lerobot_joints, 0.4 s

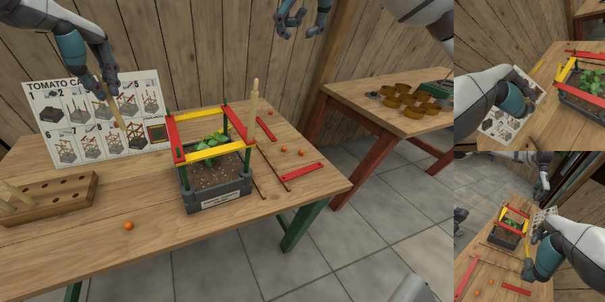R joints 118 77 -46 95 121 -100 -41, 602 -482 394, 0 0 -100, 34 94 0, 24, tips 24 28 133, 25 89 135, 9 55 92. L joints 134 37 -74 109 83 -77 33, 710 -18 328, -1 1 -100, -75 66 1, 3, tips 21 -45 153, 35 -66 155, 9 -71 154. Torso joints 281. Base. Head -32 43. Camera 248 -44 495, 62 -39 -68, -53 -85 0
{"right_j1.pos": 118.1, "right_j2.pos": 77.1, "right_j3.pos": -46.1, "right_j4.pos": 94.9, "right_j5.pos": 120.6, "right_j6.pos": -100.2, "right_j7.pos": -40.6, "right_grip.pos": 20, "right_thumb_x.pos": 24.2, "right_thumb_y.pos": 27.7, "right_thumb_z.pos": 133.5, "right_index_x.pos": 24.8, "right_index_y.pos": 88.8, "right_index_z.pos": 135.3, "right_middle_x.pos": 8.9, "right_middle_y.pos": 54.7, "right_middle_z.pos": 92.2, "left_j1.pos": 133.8, "left_j2.pos": 36.6, "left_j3.pos": -73.9, "left_j4.pos": 108.9, "left_j5.pos": 83.3, "left_j6.pos": -76.8, "left_j7.pos": 33.3, "left_grip.pos": 3, "left_thumb_x.pos": 21.1, "left_thumb_y.pos": -44.7, "left_thumb_z.pos": 152.9, "left_index_x.pos": 34.6, "left_index_y.pos": -66.1, "left_index_z.pos": 154.5, "left_middle_x.pos": 9.2, "left_middle_y.pos": -70.7, "left_middle_z.pos": 154.1, "t1.pos": 281.3, "forward.pos": 0.0, "left.pos": 0.0, "turn_left.pos": 0.0, "pan.pos": -32.3, "tilt.pos": 43.2}

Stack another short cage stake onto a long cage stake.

{"right_j1.pos": 117.9, "right_j2.pos": 77.2, "right_j3.pos": -46.1, "right_j4.pos": 95.0, "right_j5.pos": 120.6, "right_j6.pos": -99.9, "right_j7.pos": -40.7, "right_grip.pos": 20, "right_thumb_x.pos": 24.3, "right_thumb_y.pos": 27.2, "right_thumb_z.pos": 133.5, "right_index_x.pos": 24.7, "right_index_y.pos": 88.7, "right_index_z.pos": 134.6, "right_middle_x.pos": 8.9, "right_middle_y.pos": 54.7, "right_middle_z.pos": 92.4, "left_j1.pos": 137.7, "left_j2.pos": 26.2, "left_j3.pos": -73.7, "left_j4.pos": 104.2, "left_j5.pos": 82.7, "left_j6.pos": -79.2, "left_j7.pos": 39.3, "left_grip.pos": 0, "left_thumb_x.pos": 22.2, "left_thumb_y.pos": -52.1, "left_thumb_z.pos": 150.9, "left_index_x.pos": 33.2, "left_index_y.pos": -62.7, "left_index_z.pos": 153.5, "left_middle_x.pos": 8.9, "left_middle_y.pos": -67.8, "left_middle_z.pos": 153.3, "t1.pos": 282.6, "forward.pos": -0.1, "left.pos": -0.1, "turn_left.pos": 0.0, "pan.pos": -32.1, "tilt.pos": 43.1}
